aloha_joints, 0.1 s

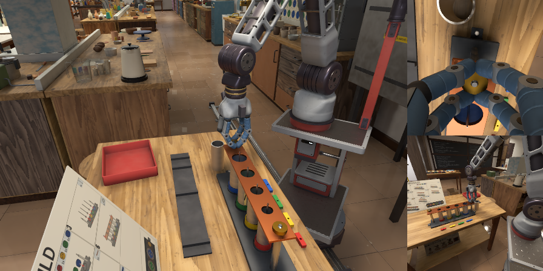R joints 16 18 120 0 42 -161, 697 -123 150, 0 1 -100, -82 57 1, 0, tips 19 -6 146, 18 7 146, -18 5 146, -18 -8 146. Torso joints 445. Base. Camera 1343 219 572, -71 -51 -48, -57 82 -2
[0.281, 0.317, 2.097, 0.006, 0.732, -2.816, 0.00, 0.019, -0.006, 0.146, 0.018, 0.007, 0.146, -0.018, 0.005, 0.146, -0.018, -0.008, 0.146, 0.445, 0.000, 0.000, 0.000]

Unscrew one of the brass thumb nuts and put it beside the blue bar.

[0.280, 0.316, 2.096, 0.006, 0.735, -2.928, 0.00, 0.018, 0.002, 0.142, 0.018, -0.006, 0.140, -0.018, -0.009, 0.140, -0.018, 0.006, 0.140, 0.445, 0.000, 0.000, 0.000]
